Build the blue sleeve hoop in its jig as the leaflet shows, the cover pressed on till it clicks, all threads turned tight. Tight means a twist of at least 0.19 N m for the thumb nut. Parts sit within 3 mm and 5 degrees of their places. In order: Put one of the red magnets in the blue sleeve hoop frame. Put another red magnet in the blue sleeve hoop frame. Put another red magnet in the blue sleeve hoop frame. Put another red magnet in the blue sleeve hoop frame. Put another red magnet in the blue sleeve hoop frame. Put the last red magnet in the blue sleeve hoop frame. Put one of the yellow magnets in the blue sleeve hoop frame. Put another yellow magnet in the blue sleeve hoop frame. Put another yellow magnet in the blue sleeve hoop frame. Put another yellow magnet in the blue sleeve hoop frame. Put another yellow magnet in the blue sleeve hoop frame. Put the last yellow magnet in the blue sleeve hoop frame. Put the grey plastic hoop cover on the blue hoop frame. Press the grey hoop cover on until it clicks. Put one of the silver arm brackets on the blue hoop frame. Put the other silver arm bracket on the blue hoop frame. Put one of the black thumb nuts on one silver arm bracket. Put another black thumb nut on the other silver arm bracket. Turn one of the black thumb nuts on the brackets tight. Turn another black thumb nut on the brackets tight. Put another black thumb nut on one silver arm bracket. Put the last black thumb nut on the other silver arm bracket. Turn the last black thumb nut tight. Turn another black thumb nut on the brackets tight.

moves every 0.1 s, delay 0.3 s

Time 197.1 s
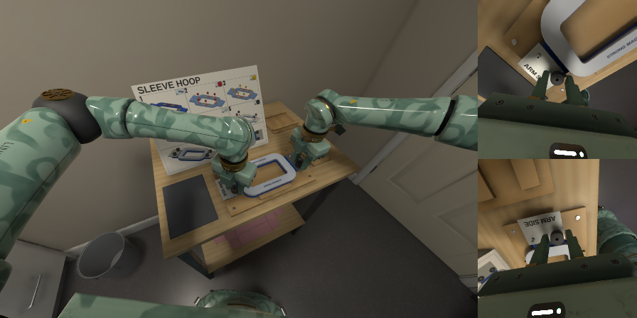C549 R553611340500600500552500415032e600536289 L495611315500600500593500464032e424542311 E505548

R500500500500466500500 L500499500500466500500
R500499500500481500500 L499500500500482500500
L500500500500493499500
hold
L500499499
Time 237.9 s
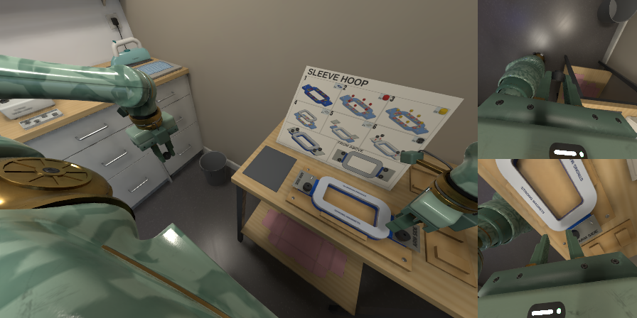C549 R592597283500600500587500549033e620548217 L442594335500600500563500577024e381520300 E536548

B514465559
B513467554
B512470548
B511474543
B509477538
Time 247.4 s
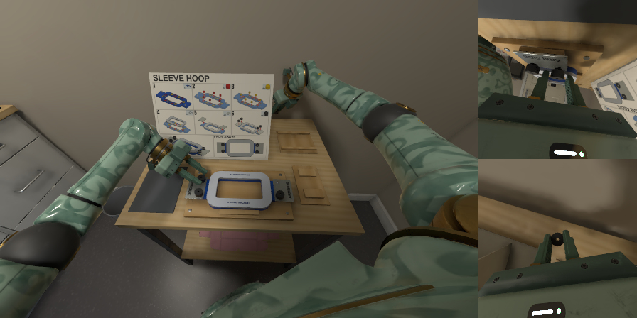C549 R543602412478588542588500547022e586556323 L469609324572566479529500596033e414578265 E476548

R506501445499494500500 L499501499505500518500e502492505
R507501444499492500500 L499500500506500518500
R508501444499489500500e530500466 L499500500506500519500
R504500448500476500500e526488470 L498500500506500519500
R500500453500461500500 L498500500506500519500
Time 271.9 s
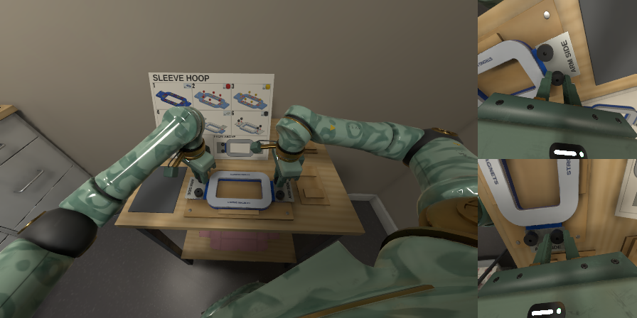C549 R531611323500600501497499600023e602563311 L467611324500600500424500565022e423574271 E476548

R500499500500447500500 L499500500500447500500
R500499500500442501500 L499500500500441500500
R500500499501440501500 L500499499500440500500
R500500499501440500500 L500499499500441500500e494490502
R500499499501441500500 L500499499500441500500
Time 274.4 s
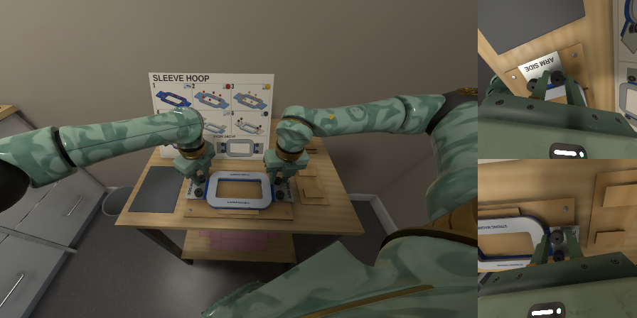C549 R531611323500600500598500522031e602544316 L467611324500600500551500586032e415543277 E476548

L500499499
hold
R501499500500502500482 L500499499501502500482
R501499500500512500500 L500499500500512500500
R501499499500525500500 L500500500500526500500
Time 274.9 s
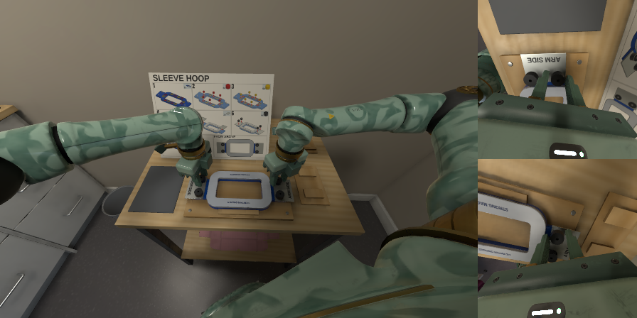C549 R531611323500600500590500544031e602543316 L467611324500600499528501596032e416540277 E476548

R501499499500541500500 L500500500500541500500
R500499499500553500500 L500499499500553500500e497518498
R501499499500559500500 L500499499500558500500
R501499500500560500500 L500499499500559500500
R501499500499560500500 L501499499500560500500
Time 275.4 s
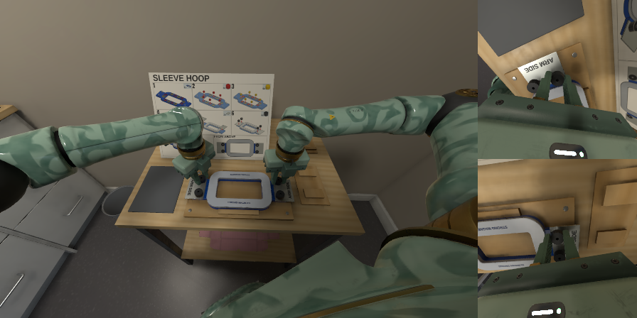C549 R531611323500600500600500501023e602545315 L467611324500600500568500574024e415543277 E476548

R501499499499560500500 L501499499500560500500
R501499499500560500500e500503499 L501499500500560500500
R501499499500559499500 L501499499500559500500
R501499499500559500500 L501499499500559500500
R501499499500559500500 L501499499500559500500
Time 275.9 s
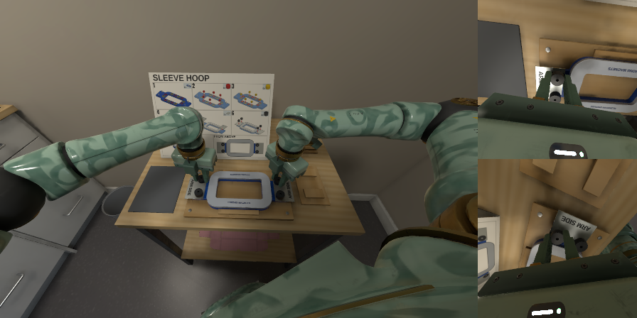C549 R531611323500600500546500411022e602548315 L467611324500600500597500474024e415551275 E476548

R501499499499560500500 L501499499500560500500
R501499499499560500500 L501498499500559500500
R500499499499560500500 L501498500500559500500e505515497
R500499499499559500500 L501499500500559500500
R500499499499559500500 L501499499500560500500
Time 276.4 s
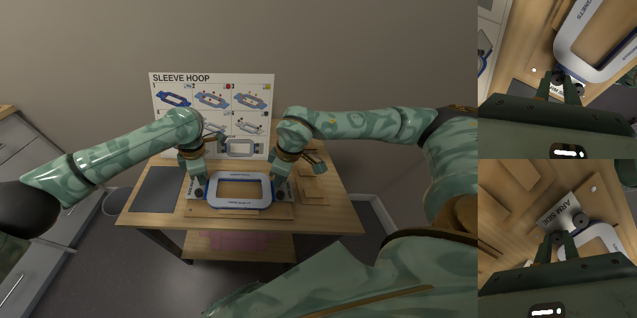C549 R531611323500600500443500418022e603552314 L468611324500600500521500402024e416558274 E476548

R501499499499559500500 L501499499501560500500
R501499499500560500500 L501498499501560500500
R501499499500560500500 L501498499500559500500e506513497
R500499499499560500500 L501498500500560500500
R500499499499559500500 L501499500500559500500
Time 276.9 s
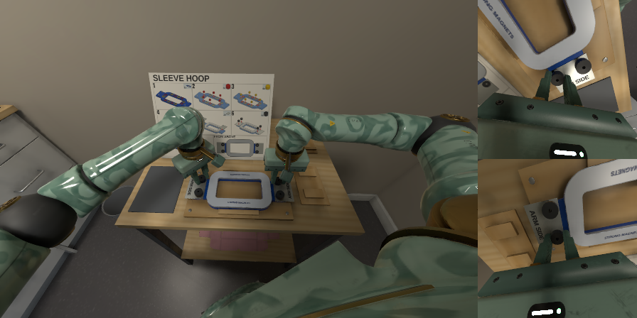C549 R531611323500600500400500502022e603556313 L467611324500600500431500428024e418566273 E476548

R500499499499560500500 L501499499500560500500
R500499499499557500500 L501498499501557500500e508513497
R500499499499547500500 L501498500501547500500
R500499499499533500510e499502500 L501499500500533500510
R500499499499507500500 L501499499500507500508
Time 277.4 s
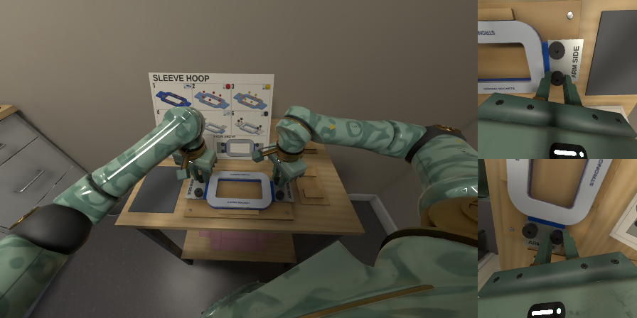C549 R531611323500600501465499594022e602561312 L467611324500600499407500538024e421572272 E476548

R501499500500482500500 L500499499500482500500
R500499500500460500500 L499500500501460499500
R500499499500447500500 L500500500501447499500
R500499499500441500500 L500500499500441500500e493490503
R500500499500440500500 L500499499499441500500
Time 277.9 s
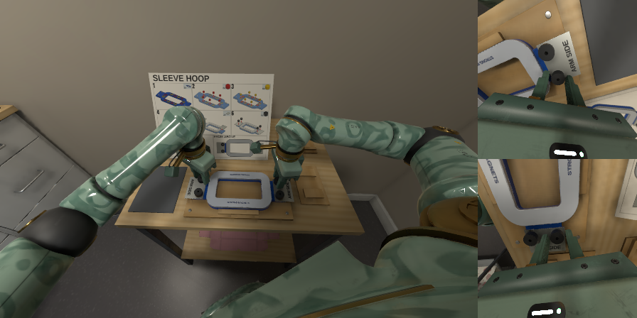C549 R531611323500600501482499598032e602562312 L467611324500600500416500554032e423574271 E476548

R500500500501440500500 L500499499500440500500
R500499500501441500500 L500499500500440500500
R500499499500441500500 L500500499500441499500e495490502
R500500499500441500500 L500500499500441499500
R500500500500441500500 L500499500500441500500
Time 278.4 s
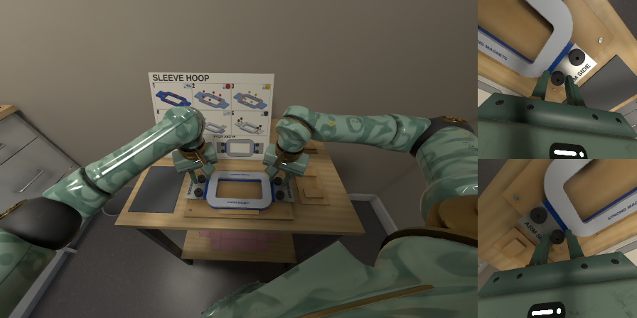C549 R531611323500600500405500531032e602557313 L468611324500600500413500451032e419567273 E476548

R500499500500441501500 L500499500500441500500
R501499500500440501500 L500499499500440500500
R500499499501440500500 L500500499500440499500e497490501
R500499499501440500500 L500500499500441499500
R500500499500441500500 L500500499500441500500
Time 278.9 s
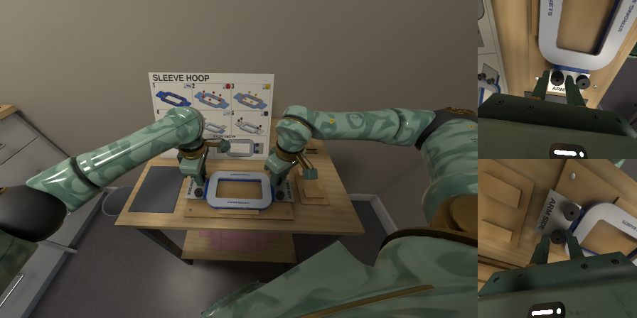C549 R531611323500600500428500431032e602553314 L467611324500600500502500400032e416561274 E476548

R500500500500441500500 L500499500500440500500
R500499500500441500500 L500499500500441499500
R500499500500441500500 L499499499500441499500
R500499499500441500500 L500499499500441500500
R500500499500440500500 L500499499500440500500
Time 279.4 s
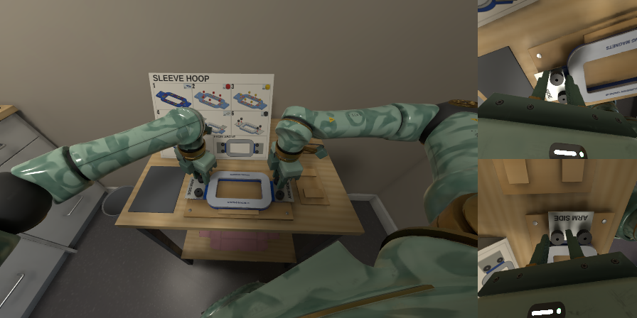C549 R531611323500600500528500404032e602549315 L467611324500600500590500456032e415554275 E476548

R500500500500440500500 L500500499500440499500e499489501
R500499500500441500500 L500500500500441499500
R500499499500442500500 L500499500500443500500
R500500499500452501500 L500499499500453500500
R501500500500466501500 L500499499500465500500
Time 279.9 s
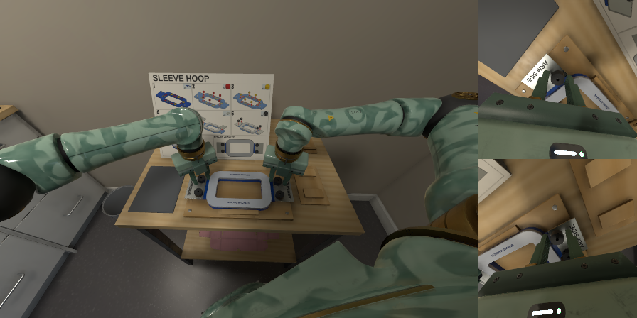C549 R531611323500600500598500481032e602546316 L467611324500600500580500560032e414546276 E476548

R500499500500482500500 L500500499500481500500
R500499499
hold
L500499500
R500499500500502500482 L500499500500503500482
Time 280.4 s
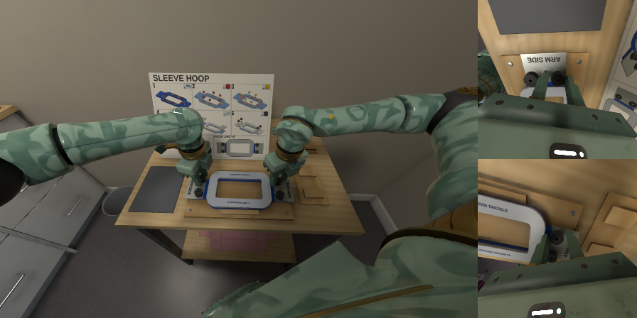C549 R531611323500600500590500544032e602544316 L467611324500600500528500596032e415541277 E476548

R500499500500512500500 L500499500500512500500
R500500500500524500500 L500500499500524500500
R500500500500539500500 L500500499500539500500
R501500500500551500500e501502499 L500500499500551500500
R501499500500557500500 L500499500500556500500
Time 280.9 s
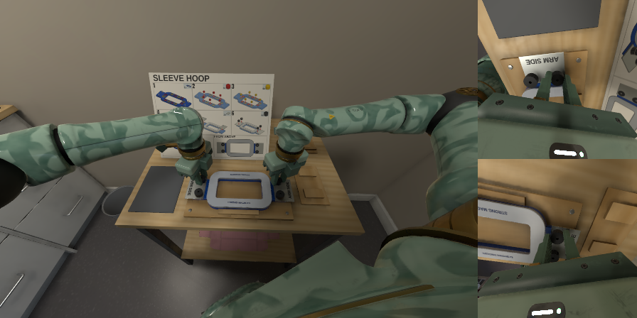C549 R531611323500600500595500533024e602544316 L468611324500600500540500592022e416541277 E476548

R501499500500557500500 L500499500500557500500
R501499499500558500500 L500499500500558500500
R501499499499558500500 L500499499500558500500
R501499499499558500500 L500499499500557500500
R501499499499557500500 L501499499500557500500e502516498
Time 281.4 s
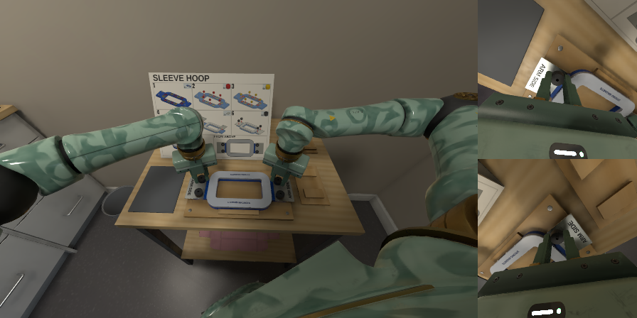C549 R531611323500600500582500442024e602546315 L467611324500600500598500521022e415548276 E476548

R501499499499557499500 L501499500500557500500
R501499499499558499500 L501499499500557500500
R501499499499558500500 L501499499500558500500
R501499499499557500500 L501499499501558500500
R501499499499557500500 L501499499501558500500
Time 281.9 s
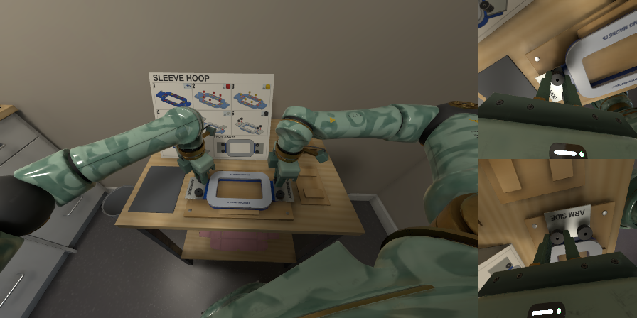C549 R531611323500600500490500400024e602550314 L467611324500600500567500425022e415556275 E476548

R501499499499558500500 L501498500500557500500e505514498
R501499499499558500500 L501498500500557500500
R501499498499557500500e501505498 L501499499501557500500
R501499498499557500500 L501499499501558500500
R500499498499557500500 L501498499501558500500
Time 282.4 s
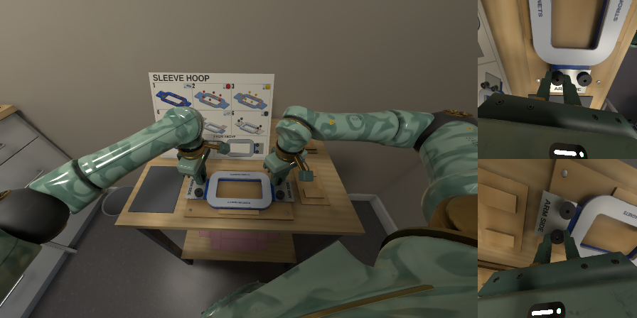C549 R531611323500600500408500460024e603554314 L467611324500600499468499405022e417562274 E476548

R500499499499558500500 L501498500501557500500
R500499499500557500500 L501498500501557500500e507513497
R500499499500557500500 L501498499501557500500
R500499499499556500500 L501498499500556500500
R500500499499546500500 L501499499500546500500
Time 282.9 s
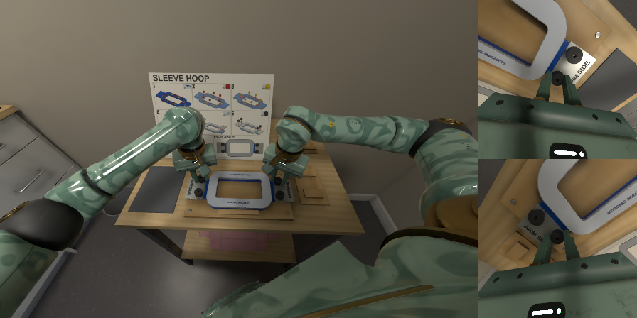C549 R531611323500600500420500559024e602558313 L467611324500600499402500481022e419568272 E476548

R500499500500534500500 L501499499500533500500
R500499500500519500500 L501499499500518499500
R500499500500507500500
L501498499500502500500
hold
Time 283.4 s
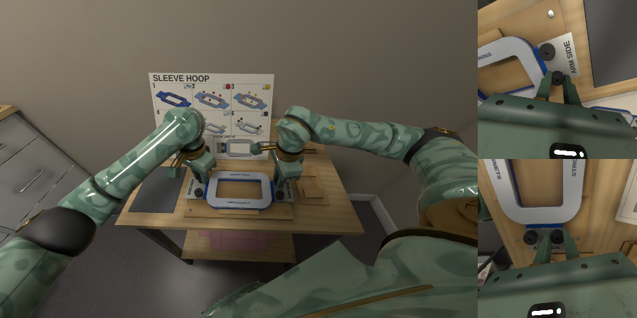C549 R531611323500600500484500599023e602563311 L467612324500600500416500555022e422573271 E476548

hold
R500499500500507500500 L501498499500509500500
R500499500500516500500 L501498499500517500500e504506498
R500499500500527500500 L501498499500521500500
R500499500500534500500 L501499499500521499500
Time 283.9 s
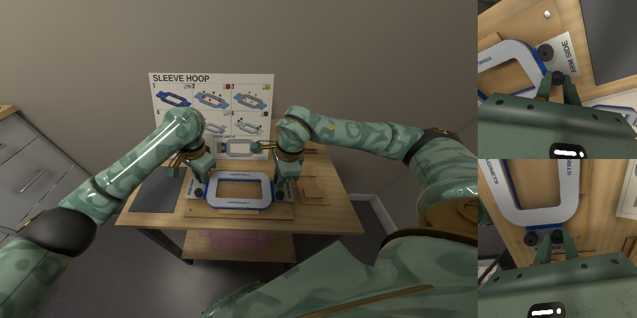C549 R531611323500600500491500600022e602563311 L467612324500600500421500561022e422574271 E476548

R500499500500531500500 L501499499500514499500
R500499500500523500500
R500499500500514500500 L501498499500502500500
hold
hold
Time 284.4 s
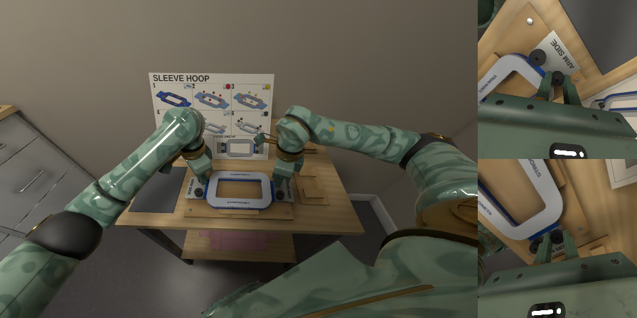C549 R531611323500600500536500593022e601566311 L467612324500600500441500581022e424576270 E476548

R500499500501502500510 L501498499500501500511
hold
R500499500500502500500
hold
hold
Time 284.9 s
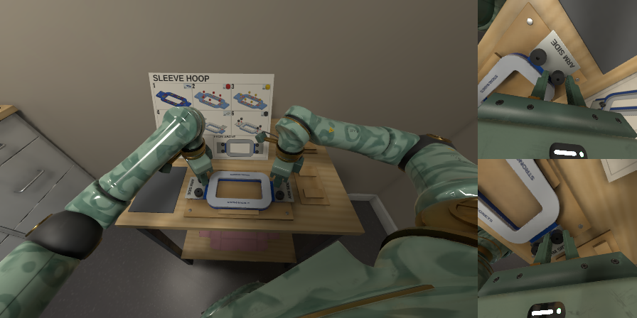C549 R531611322500600500543500590022e601567310 L468611324500600500442500581033e424576271 E476548

hold
R500499500 L500498500
R500493499 L500491499
R500485499 L500481499
R501471499 L499465499e487467511
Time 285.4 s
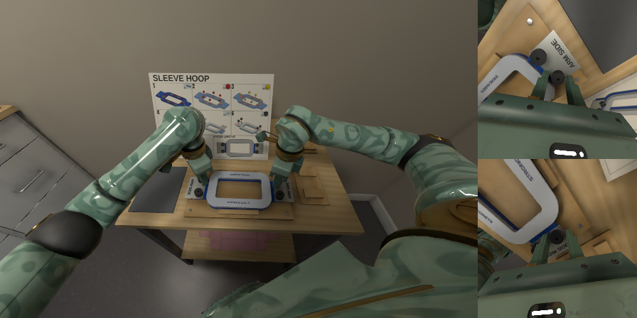C549 R531611323500600500544500590032e601567310 L467611324500600499442500582033e424576271 E476548

R502460499 L497454497e482455512
R510457498 L487456486
R520461496 L477467473
R534475494 L468481463
R544490493e542469464 L463493458
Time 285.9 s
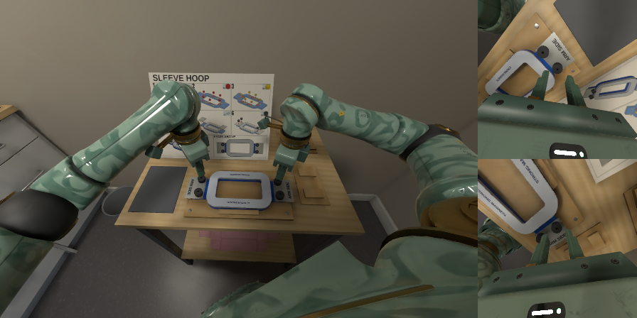C549 R532598322500600500544500590032e601562313 L466595323500600500442500582033e419563274 E476548

R550498493 L461499456
R550499493 L461500456
R545500492 L463501459e460493463
R538499493 L467501463
R527499496 L476500473
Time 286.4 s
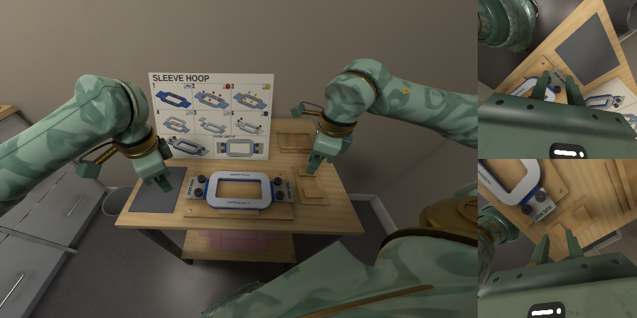C549 R552589320500600500544500590032e618546299 L449589304500600501442499582033e396555264 E476548

R517500498 L485500483
R509500500 L493500492
hold
L499500499
hold
